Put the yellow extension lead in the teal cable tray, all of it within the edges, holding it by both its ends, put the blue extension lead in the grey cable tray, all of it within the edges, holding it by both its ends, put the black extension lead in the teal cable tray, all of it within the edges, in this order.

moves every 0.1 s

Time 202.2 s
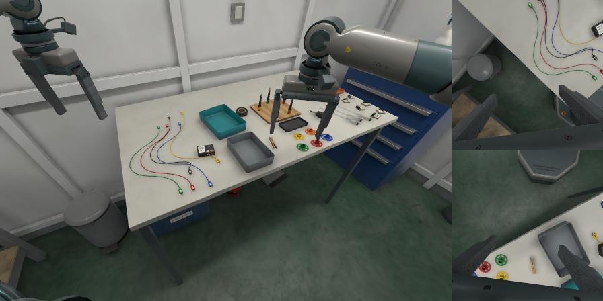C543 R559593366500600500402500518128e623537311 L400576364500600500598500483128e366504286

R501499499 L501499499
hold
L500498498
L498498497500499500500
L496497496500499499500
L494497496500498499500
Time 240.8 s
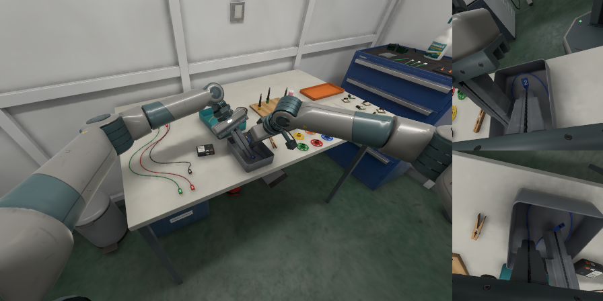C543 R530629392473586543414499449002e618565314 L529629377554578468421534449002e427578343

hold
R500499499500500500510 L500498499500500500510
hold
hold
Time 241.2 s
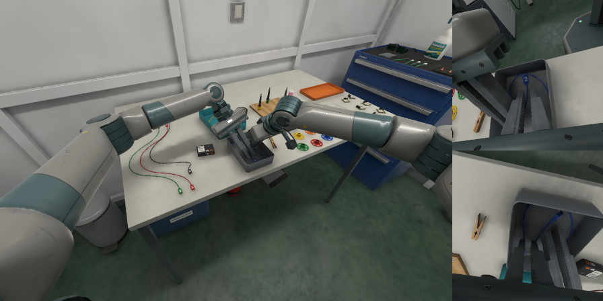C543 R530629392473586543414499449012e618565314 L529629377554578468421534449012e427578343

hold
R500498499 L499499499
R501495497 L497496500
R502490494 L495492502
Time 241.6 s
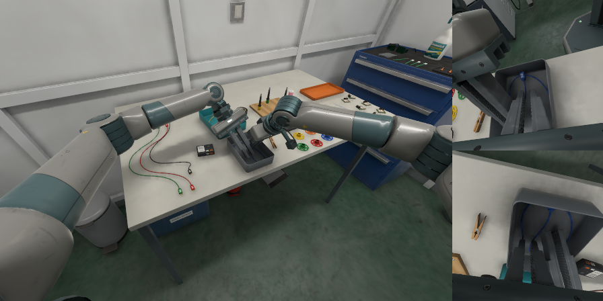C543 R530628392473586543414499449012e618565314 L528628377554578468421534449012e427578343

R505482490 L490484506
R508474486 L485476509
R510467483 L479469511
R511463480500500500506 L477466512500501500506
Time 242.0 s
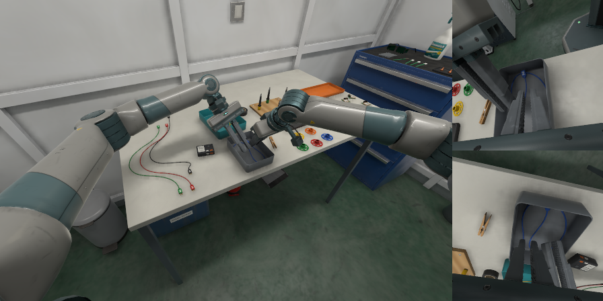C543 R532621388473586544414499449012e622560312 L524622380554578468421534449012e425575343

R511463480 L477466512
R510465481500500500508 L479468512e497480502
R508473485 L484476509500500500500
R506481490 L489483506
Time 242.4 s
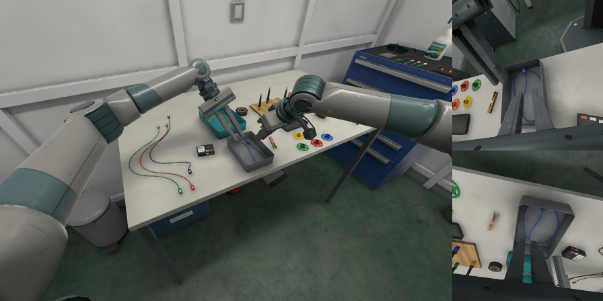C543 R536609382473586544414499449012e627554309 L516611385554578468421534450018e422569344

R503490494 L494491502
L498495501500500500503
hold
hold
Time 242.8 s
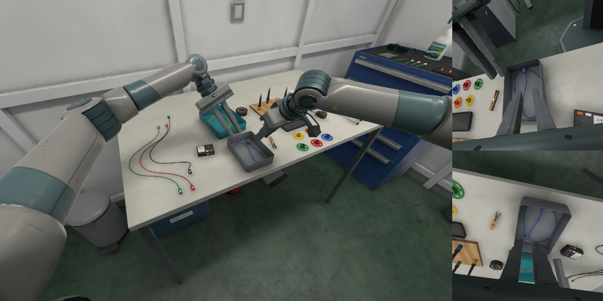C543 R537607381473586544414499449020e628552309 L515609385554578468421534450021e422567344

hold
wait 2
R498499498499502501500 L497499500499498501500
R496499498498505502500 L494499503498495503500
R491500496495511505500 L487499508497490507500
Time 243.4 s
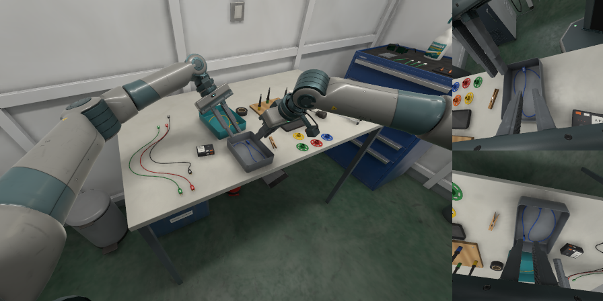C543 R536607381473586543412497452020e627553309 L514609386554578468422532447021e421567344

R486500495492517507500 L482499512495485510500
R480501493489525509500 L474500518493478513500
R475501492487531511503 L467500522492472516500
R470501491485537513500 L460500527491465519500
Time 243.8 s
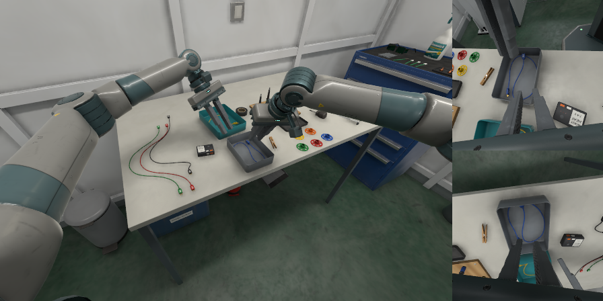C543 R530608379476588540404484476023e622553313 L506610391550583474432518429021e419564343

R467501489483542514500 L456500530490461520503e491478498
R465501489483545514500 L454500532491458520500
R465502489483546513500 L453500533492457519500
R465501489484546512500 L454499533493456518500
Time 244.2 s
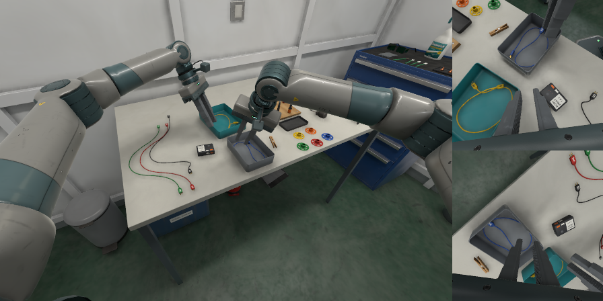C543 R517608375480593532412469536023e609554319 L489609403538591486477495403024e415556343

R465501488484547511500 L453500532495455516500
R465501488485548510500 L453500532496454514500e495486498
R465501488486548509503 L454500532498453513500e496486499
R465501488487549508500 L454499532499452511500e497486499
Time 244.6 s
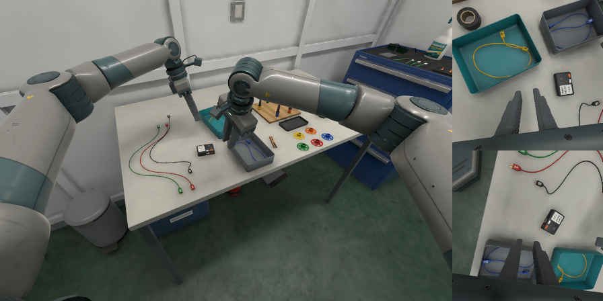C544 R505609371486596524450472582026e595556324 L473610415527596499532490406024e412551341

R465501489487549508500 L454499532500452510500
R465502489488549507500 L453500532502452508500
R465501489488549505500 L454499533503452507503
R465501488489550504500 L454499532504452505500
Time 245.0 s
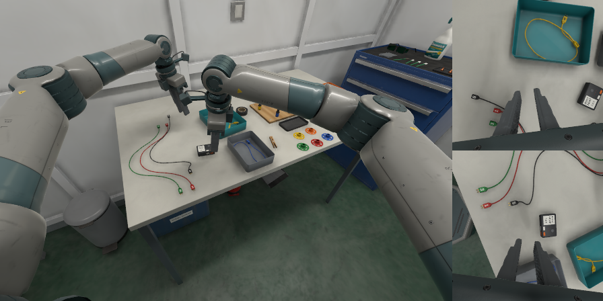C543 R495609368490598517498483599026e580556326 L459610424516598510574495433027e410548340

R465501488489550503500 L455500532506452504500
R466503489490550502500 L456502531508452502500e500499500
R466506489491550501500 L459505529509453501500e501500500
R468510489492547500500 L464509525510456499500
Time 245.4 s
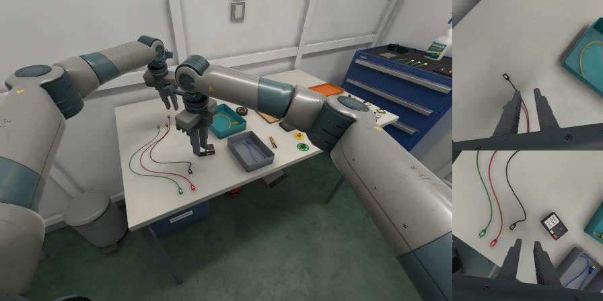C543 R481611364496600507560497580026e564557327 L442612436502597524599501490027e410547340

R471513490494543499500 L470513521510460499500
R476514492495536499500 L477514515509467498500
R481512493496529499500 L484513511508473498500
R487509495498521499500 L489509507506481498500
